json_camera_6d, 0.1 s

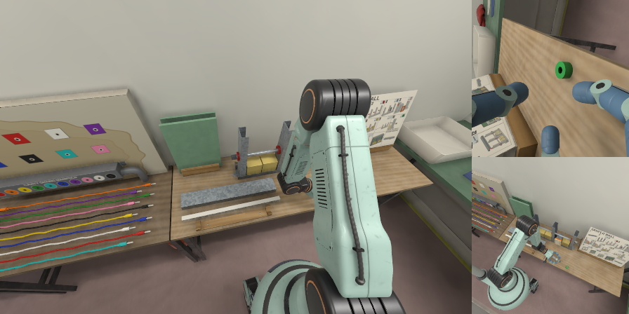R 417 146 744, 86 21 46, -51 38 78, 46, tips 0 -31 146, 27 15 146, -27 16 146. Base. Head -12 50. Camera 759, 0 -64 -77
{"arm": {"position": [0.417, 0.146, 0.744], "rotation": [0.016, 0.903, -0.430, -0.506, 0.378, 0.775], "gripper": 0.046, "thumb": [0.000, -0.031, 0.146], "index": [0.027, 0.015, 0.146], "middle": [-0.027, 0.016, 0.146]}, "base": [0.000, 0.000, 0.000], "head": [-0.208, 0.874]}

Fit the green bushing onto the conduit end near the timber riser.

{"arm": {"position": [0.473, 0.148, 0.764], "rotation": [0.021, 0.822, -0.569, -0.479, 0.508, 0.716], "gripper": 0.046, "thumb": [0.000, -0.031, 0.147], "index": [0.027, 0.015, 0.146], "middle": [-0.027, 0.015, 0.147]}, "base": [0.000, 0.000, 0.000], "head": [-0.208, 0.874]}
